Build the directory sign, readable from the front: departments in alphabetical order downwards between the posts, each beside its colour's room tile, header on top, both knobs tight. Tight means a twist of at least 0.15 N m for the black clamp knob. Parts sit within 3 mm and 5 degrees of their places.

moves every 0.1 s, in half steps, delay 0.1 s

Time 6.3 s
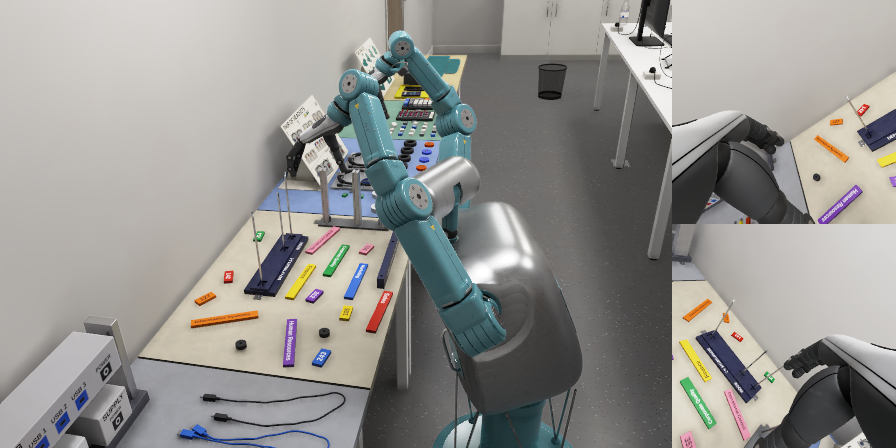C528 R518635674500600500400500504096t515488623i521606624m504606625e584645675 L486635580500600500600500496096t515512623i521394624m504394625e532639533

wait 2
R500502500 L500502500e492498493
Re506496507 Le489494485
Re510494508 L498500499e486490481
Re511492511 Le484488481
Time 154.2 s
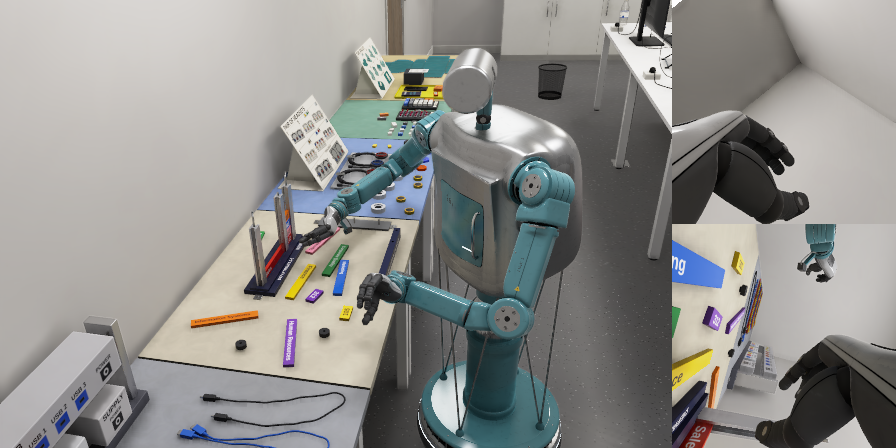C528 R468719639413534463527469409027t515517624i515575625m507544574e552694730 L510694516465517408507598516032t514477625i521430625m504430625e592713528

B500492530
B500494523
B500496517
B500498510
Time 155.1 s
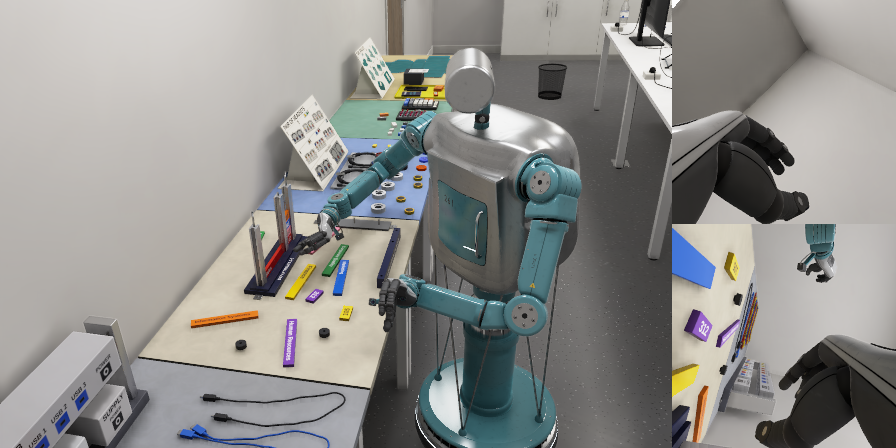C528 R466719628417534455535469412027t515517624i515575625m507544574e539694726 L520694510474517405506598517032t514477625i521430625m504430625e601713531

R528498517494482493500t500505499i500495499m500500499
R539500522493472491500t500502500i500498500m499500500
R542500519494466487500t500505500i501495500
R540500514498464484500t500499500i500501500m500500501
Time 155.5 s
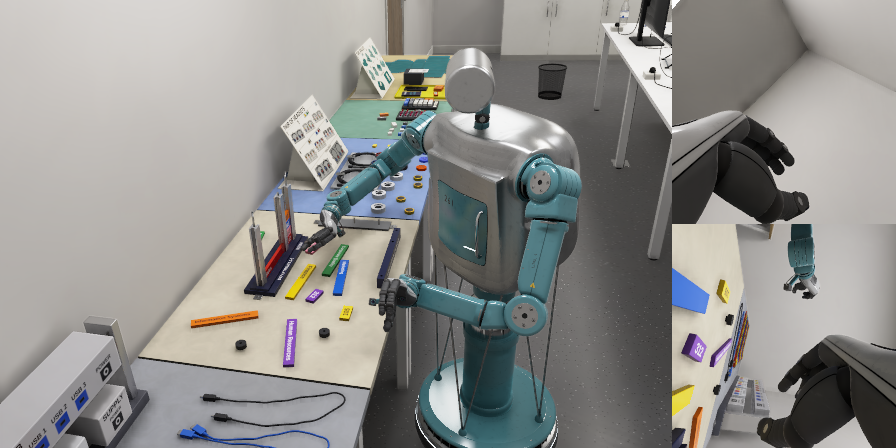C528 R472719631427536442546464419022t516521624i515572625m506544574e542693729 L520694510474517405506598517032t514477625i521430625m504430625e601713531

R536500508501464486500
R532502502506464485500
R526502495510464485500
R521502491514466486500
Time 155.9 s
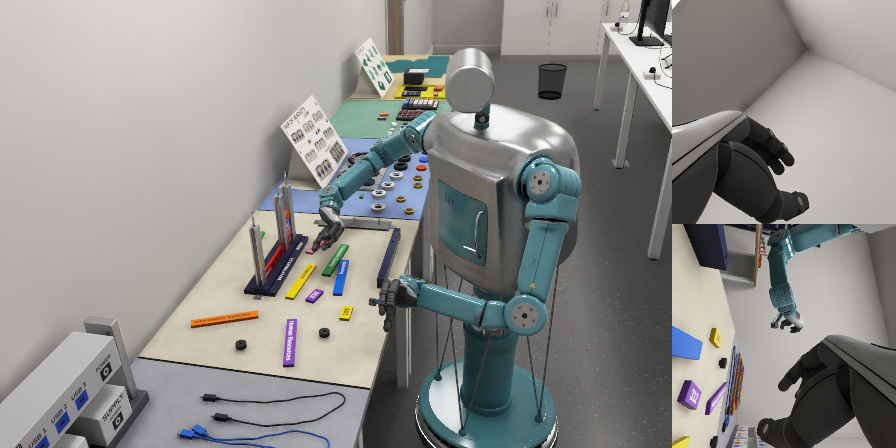C528 R481719632449545426562459433023t515520624i515573625m506544575e536686731 L520694510474517405506598517032t514477625i521430625m504430625e601713531

R516504487517468485500
R513506484520468487500
R507506481522470487500
R504506480526472489500
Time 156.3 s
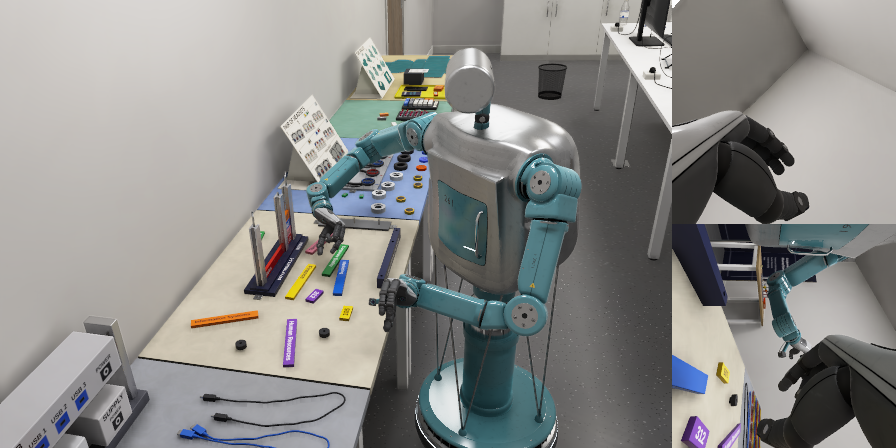C528 R485721629473559424573461444023t515520624i515573625m506544575e524680729 L520694510474517405506598517032t514477625i521430625m504430625e601713531

R501508477528474489500
R496510473532478491500
R494512472533480492500
R490512470535482492500
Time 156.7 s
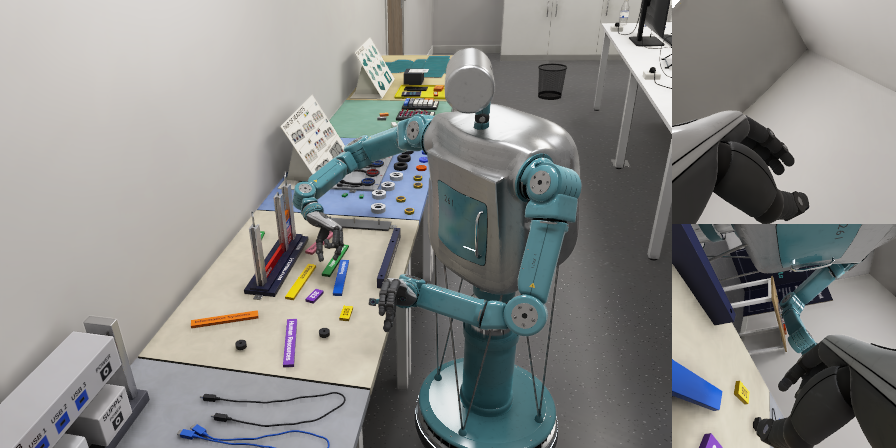C528 R485724624491575435579466449023t515520624i515573625m506544575e514681720 L520694510474517405506598517032t514477625i521430625m504430625e601713531

R486514469535482494500
R484516470536486495500
R482518469537488498500
R479518470537490498500
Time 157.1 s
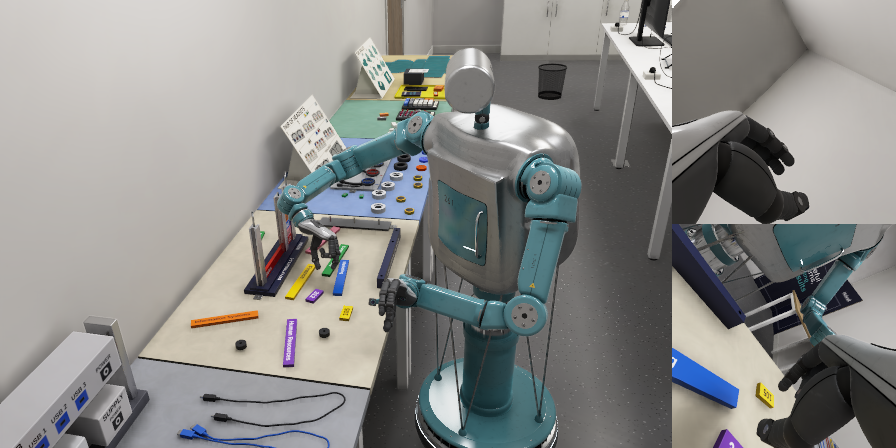C528 R483728619501590457584476451023t515520624i515573625m506544575e504684705 L520694510474518405506598517032t514477625i521430625m504430625e601713531

R478520470539492500500
R473524470540496503500
R472524472538498502500
R475522477533498502500
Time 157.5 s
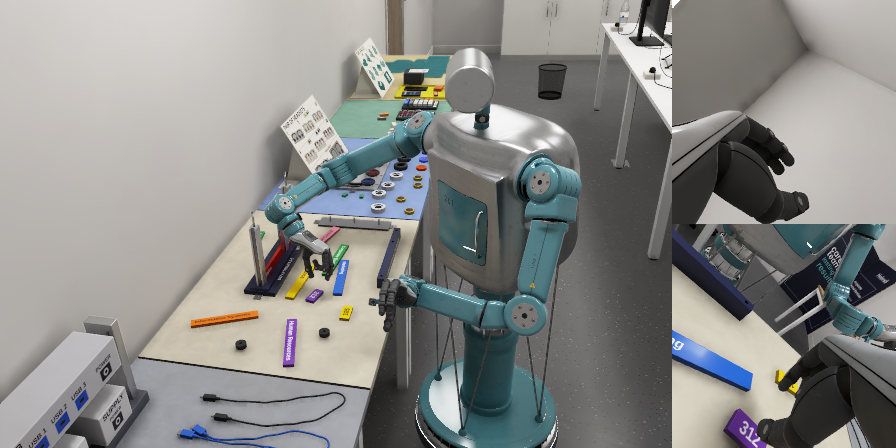C528 R478733614502599484587490451023t515520624i515573625m506544575e496683688 L520694510474517405506598517032t514477625i521430625m504430625e601713531

R481518482525498503500
R489510489514500503500
hold
hold
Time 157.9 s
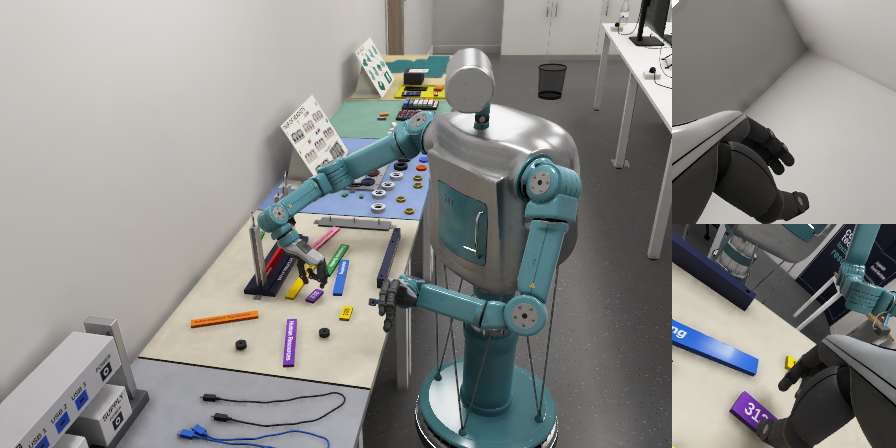C528 R474736611501600499587499451023t515520624i515573625m506544575e493681675 L520694510474518405506598517032t514477625i521430625m504430625e601713531

hold
R500512500
R500524500
R500534500
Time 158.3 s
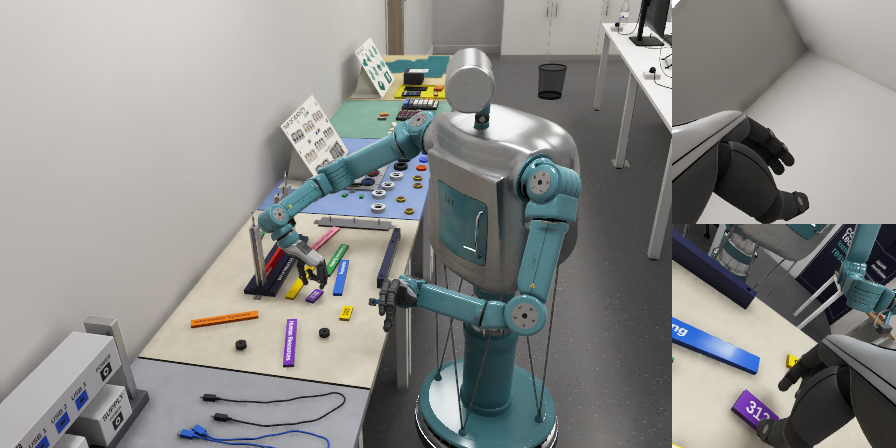C528 R474738611501600499587499451023t515520624i515573625m506544575e493681675 L520694510474517405506598517032t514477625i521430625m504430625e601713531

R500538500
R500534500
R499526502
R499514502
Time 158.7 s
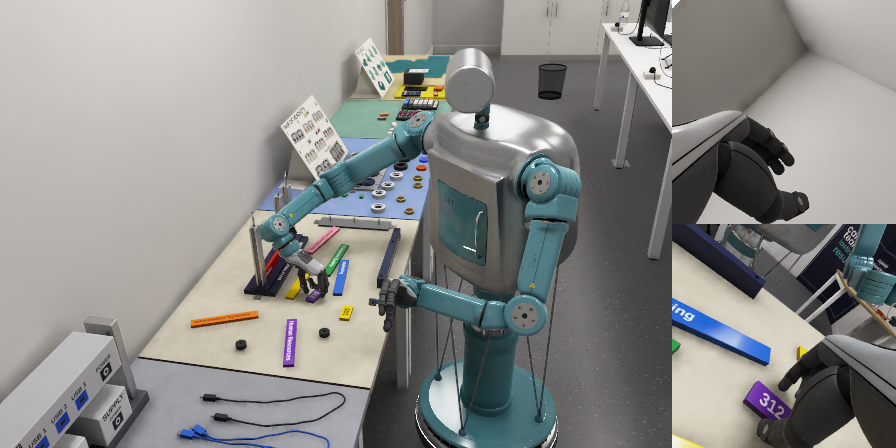C528 R474745611501600499587499451023t515520624i515573625m506544575e495684673 L520694510474517405506598517032t514477625i521430625m504430625e601713531

R500506500
Rt500500501
hold
Rt499502500i500499500
Rt499505500i500496500
hold
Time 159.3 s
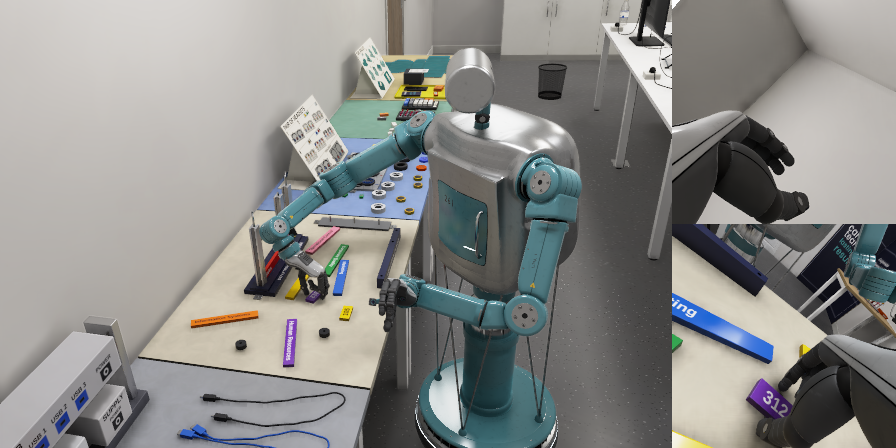C528 R474746611500600499587499451023t516520625i515573625m506544575e495684673 L520694510474517405506598517032t514477625i521430625m504430625e601713531

Ri500497500
Rt500505500i500497501
Rt500505500i500497501
Rt500506500i500495500
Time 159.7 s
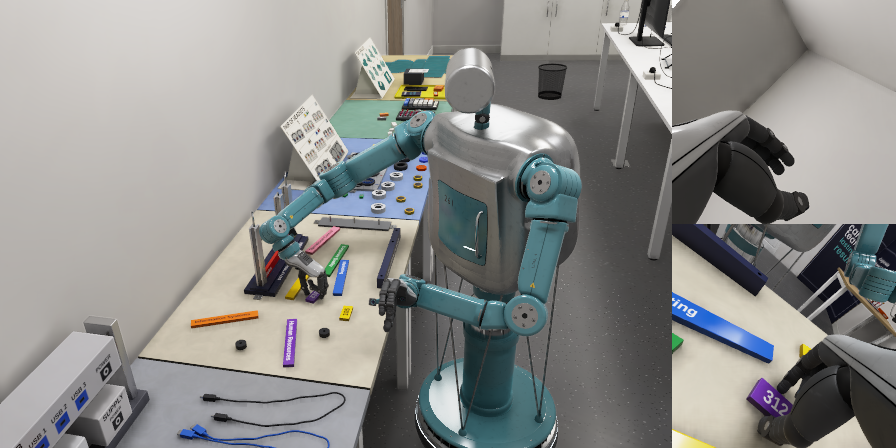C528 R474746612500600499587499450019t515523625i515569625m506544575e495684673 L520694510474517405506598517032t514477625i521430625m504430625e601713531

Rt500506500i500493500
Rt500506500i500493500
Rt500505499i500495499m500500499
Rt501513496i502489496m500500497
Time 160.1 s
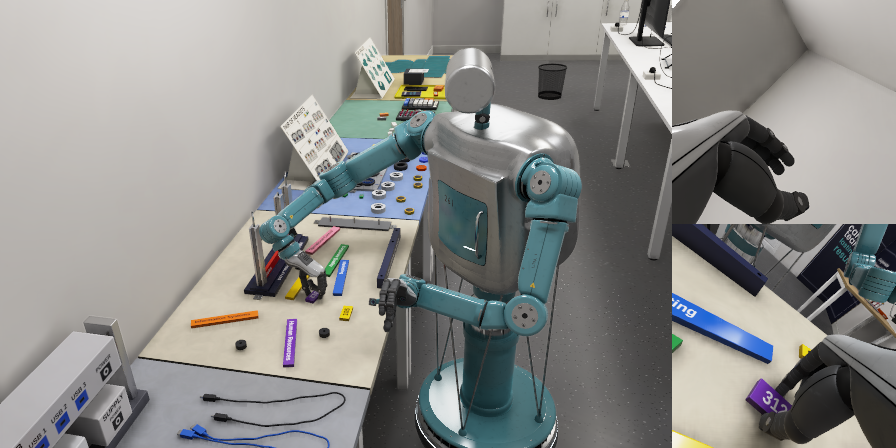C528 R474746611501600499587499451013t516526625i515565627m506544575e495684673 L520694510474517405506598517032t514477625i521430625m504430625e601713531

Rt501520493i503482493
R502502501t501522493i503481493m500500497
R503494499i503481493m500500497
R500484500m500500497
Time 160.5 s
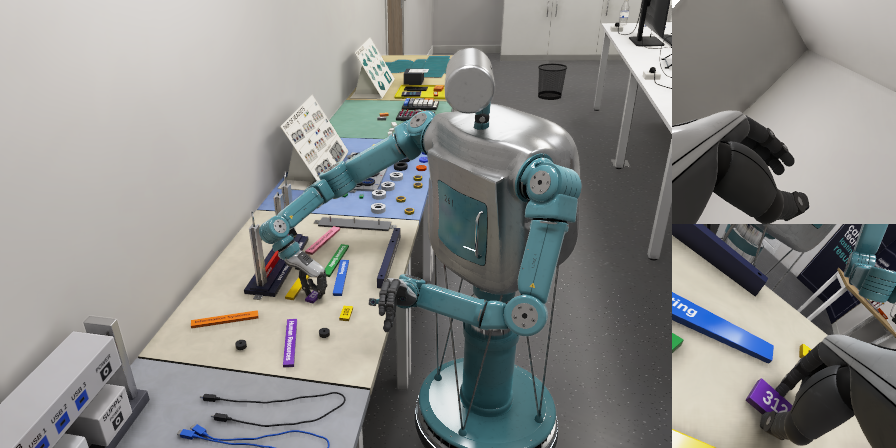C528 R474746612500600499587499451011t515527624i516564625m506544572e495684673 L520694510474517405506598517032t514477625i521430625m504430625e601713531

R498470499m500500497
R500466500t502522493m500500497
R500468500
R500476500t503521493m500500497
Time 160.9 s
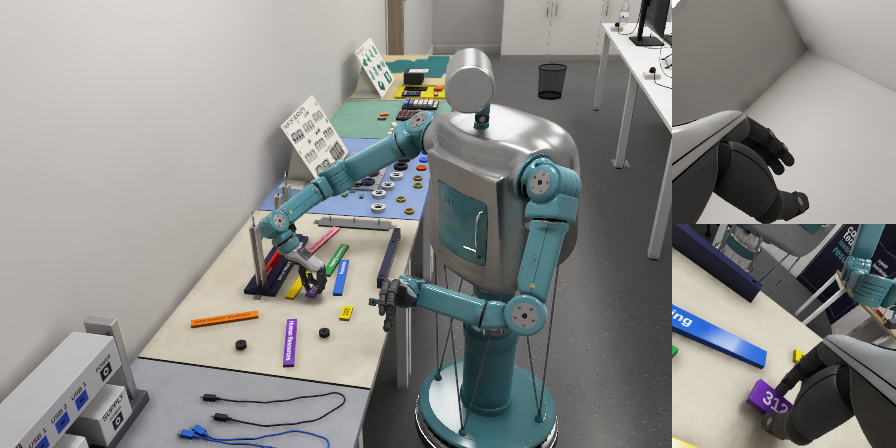C528 R474741611501600499587499451011t515528624i516564625m507544568e494683674 L520694510474517405506598517032t514477625i521430625m504430625e601713531

R500486500501500498500
Rt503521494m500500497
hold
hold
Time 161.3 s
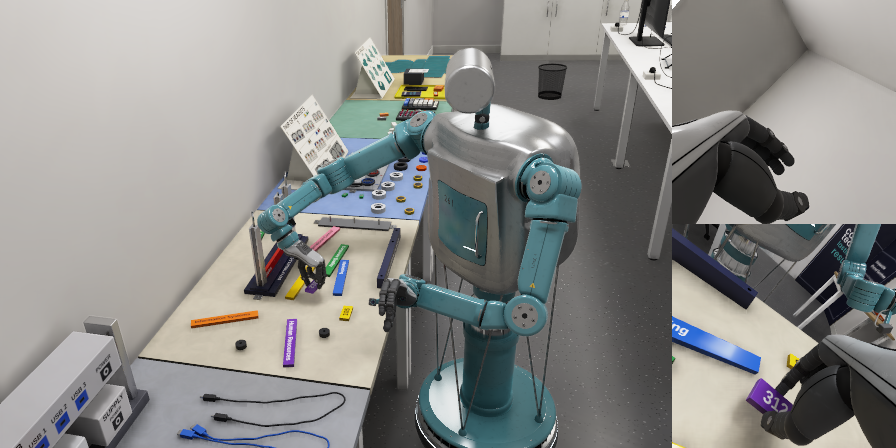C528 R474737611501600499587499451011t515528624i516564625m507544565e493681675 L520694510474517405506598517032t514477625i521430625m504430625e601713531

R500474500495506502500
R498450499490510505500
R497440501483518506500
R496446500477524508500
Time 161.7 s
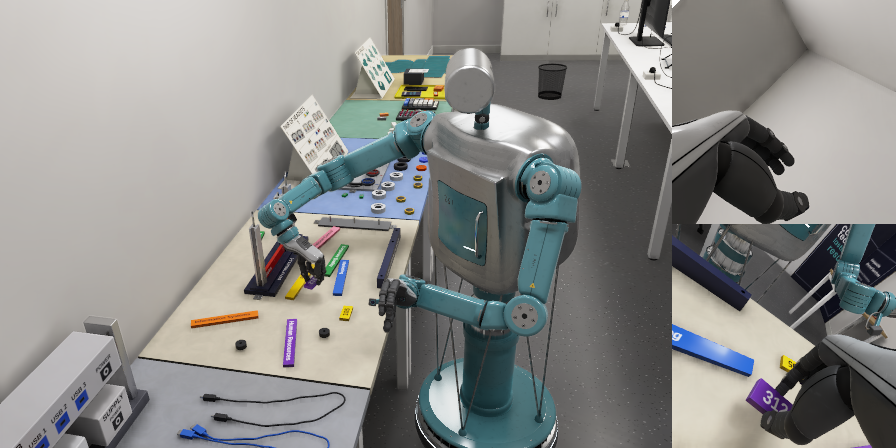C528 R474732611500600496585498447011t515528624i516564625m507544563e493680678 L520694510474517405506598517032t514477625i521430625m504430625e601713531

R493454502475528509500
R493462502475528509500
R492466503474528511500
R491468505472526511500
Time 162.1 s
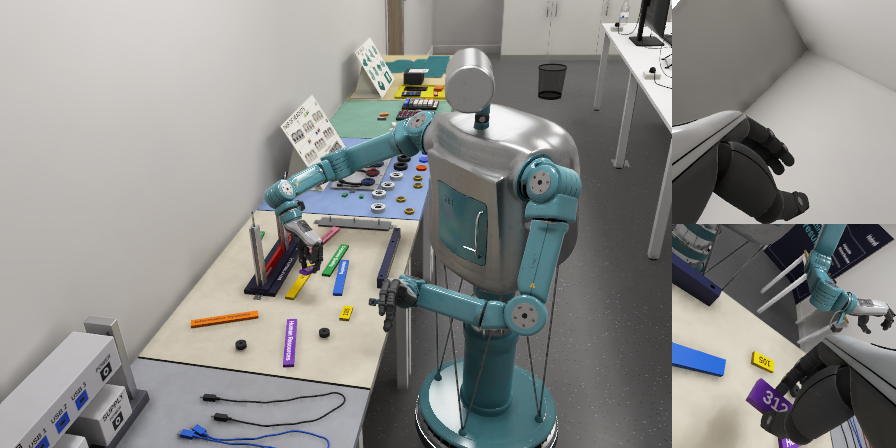C528 R472722611490597480574493433011t515528624i516564625m507544563e496679692 L520694510474517405506598517032t514477625i521430625m504430625e601713531

R489470506472526511500
R488472508474528511500
R487474510475528509500
R487474510475528509500
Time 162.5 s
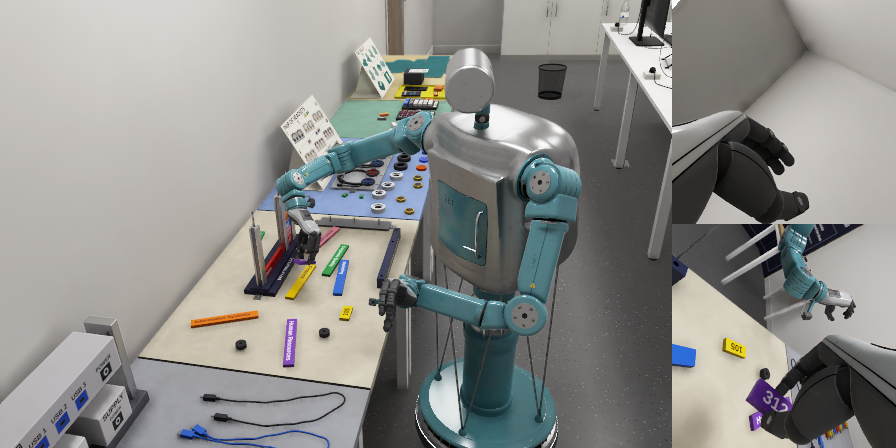C528 R470715611477591465560485421011t515528624i516564625m507544563e501678705 L520694510474517405506598517032t514477625i521430625m504430625e601713531

R487474512474526511500
R488472515474526511500
R486472518472528511500t504521493m500501499
R486472518472528511500
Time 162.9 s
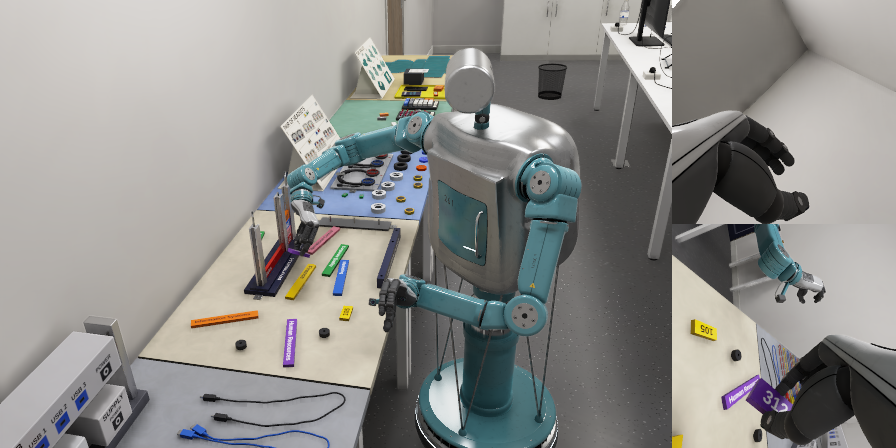C528 R466709614462581455545473415011t515528624i516564625m507544563e507676716 L520694510474517405506598517032t514477625i521430625m504430625e601713531

R486474520474528511500
R485474522474528511500
R485474526474528511500
R485474526474528511500
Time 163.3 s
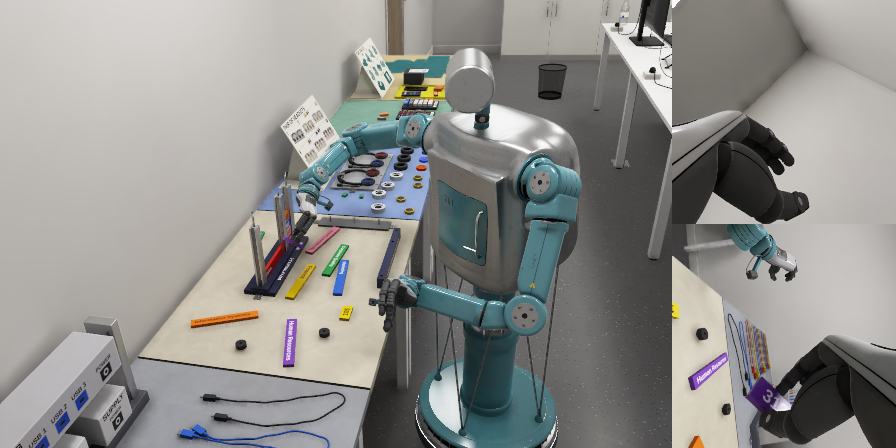C528 R463703618446568450529459414011t517528624i516564625m507545563e513670725 L520694510474517405506598517032t514477625i521430625m504430625e601713531

R486474529474526511500
R488474532474526511500
R488476536475528509500t501520494
R488476536474528511500e530508516
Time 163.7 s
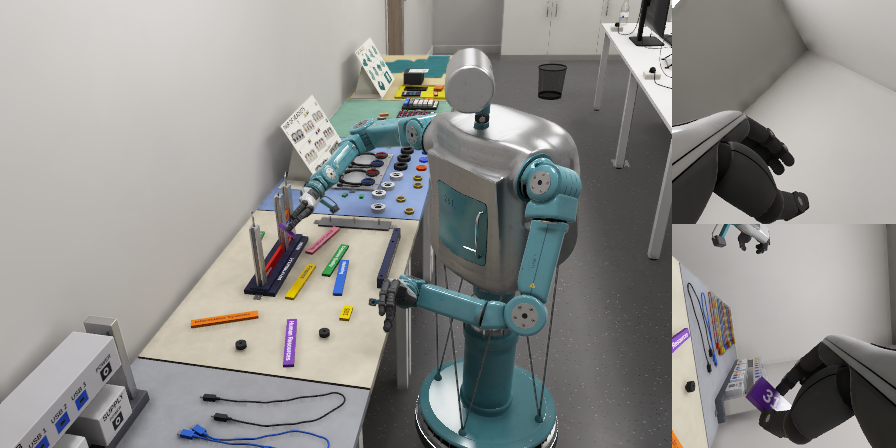C528 R459696624432553450516445418011t517528624i516564625m507545563e520670730 L520694510474517405506598517032t514477625i521430625m504430625e601713531

R489478539474528511500e533518513
R490480541474528511500
R494480543474528511500
R493480545474528511500
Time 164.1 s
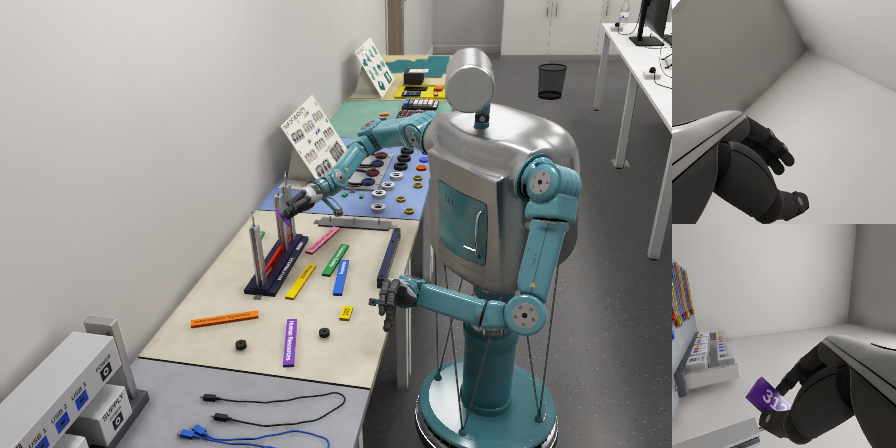C528 R456691632418539457505431428012t517528624i516564625m507545563e527673733 L520694510474517405506598517032t514477625i521430625m504430625e601712531

R494480547474528511500
R496482548475528509500e539540498
R498484549475528509500e538540496
R497486551474528511500e538542491
